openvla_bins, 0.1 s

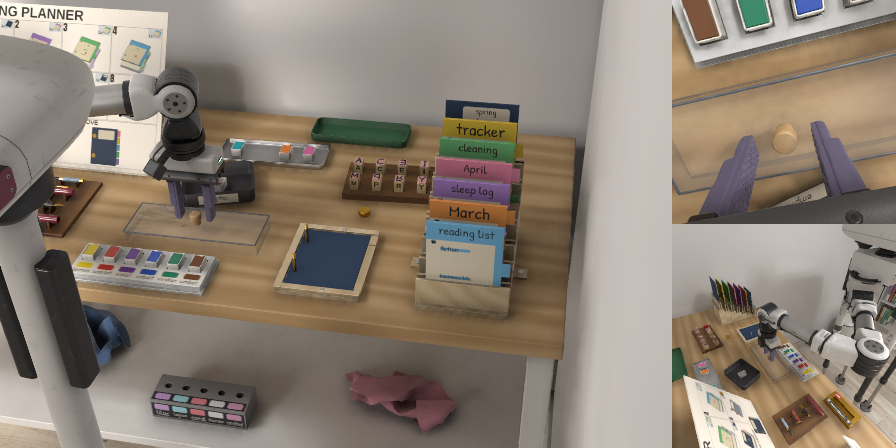R -237 -22 1635, 4 81 58, -97 -10 21, 44. Base. Camera 973, -4 -81 -58

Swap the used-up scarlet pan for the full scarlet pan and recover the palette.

128 129 129 128 128 128 101 128 128 128
